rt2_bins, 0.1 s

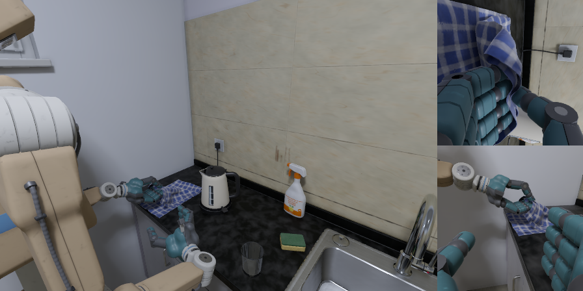R 381 -65 926, 31 95 -4, 95 -31 -1, 109, tips 0 -69 181, 43 66 184, 14 66 184, -14 66 184, -43 66 184. L 555 219 911, 92 -13 -37, 36 -4 93, 0, tips 0 14 181, 43 -7 184, 14 -7 184, -14 -7 184, -43 -7 184. Camera -59 -652 1515, 76 55 -34, 58 -81 -3

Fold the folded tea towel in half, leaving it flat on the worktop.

0 128 128 128 128 128 128 75 128 128 128 128 128 128 128 128 128 128 128 128 128 128 128 124 130 123 128 128 128 255 128 128 128 128 128 128 128 128 128 128 128 128 128 128 128
